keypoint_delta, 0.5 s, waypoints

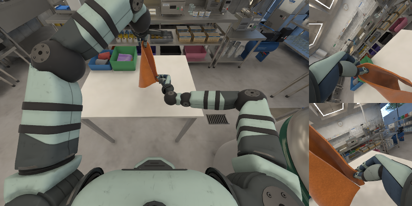R 23 440 491, -69 27 67, 69 -2 72, 0, tips 12 32 106, 18 42 106, 2 42 106, -11 38 103. L -50 261 526, -3 96 27, 11 27 -96, 0, tips 18 -34 106, 13 -46 106, 3 -41 105, -11 -38 102. Base. Head 0 56. Camera 1409, 0 83 56, 100 0 0

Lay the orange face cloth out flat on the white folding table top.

R535430552519572471506556475t502522491i499488495m501493496r500500500 L458521513521493526531485532t497479491i503515495m500505497r500500500
